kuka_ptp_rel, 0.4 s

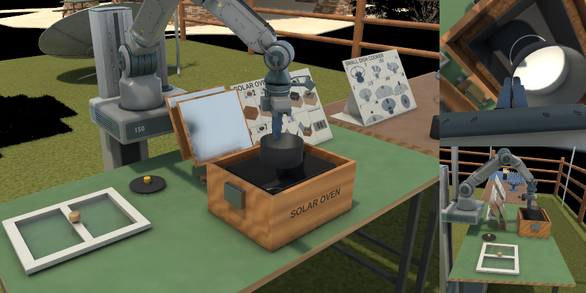R joints 3 41 29 96 -24 50 -27, 576 166 212, 0 0 -100, 89 -45 0, 2. Torso joints 598. Base. Camera 1415 -607 656, -76 52 -39, 57 82 -2

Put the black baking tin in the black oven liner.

PTP_REL {A1 -2.84, A2 6.58, A3 -4.13, A4 1.24, A5 -3.64, A6 -8.13, A7 2.86}
GRIP(0.0)
